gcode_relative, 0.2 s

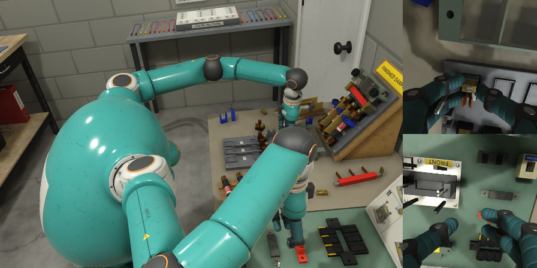R 327 -406 173, -1 0 -100, 13 99 0, 28, tips 0 -23 145, 12 22 147, -12 22 147. L 593 60 36, -3 12 -99, -23 -97 -11, 10, tips 0 13 144, 12 -14 146, -12 -13 145. Base. Camera 82 -790 772, 18 79 -59, 95 -30 -11

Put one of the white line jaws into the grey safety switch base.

T2 G91 G1 X0.1 Y0.0 Z10.2 A0.0 B0.0 C0.0 S0.0
